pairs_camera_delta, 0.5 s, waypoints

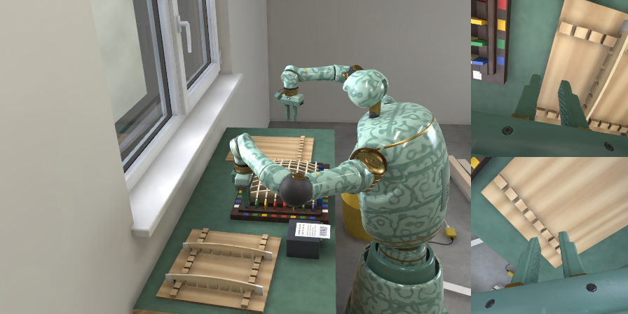R 266 -186 2146, 6 89 45, -80 -22 56, 25. L 39 152 1569, 7 89 45, -21 46 -86, 25. Base. Camera 1001, -6 -89 -45

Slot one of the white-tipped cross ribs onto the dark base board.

R: position x=+0 y=+0 z=+0 rotation rx=-0.1 ry=+0.0 rz=-0.1 | L: position x=-75 y=+50 z=-82 rotation rx=-0.9 ry=+1.3 rz=+0.8 | base forward=+0 left=+0 turn_left=+0.0
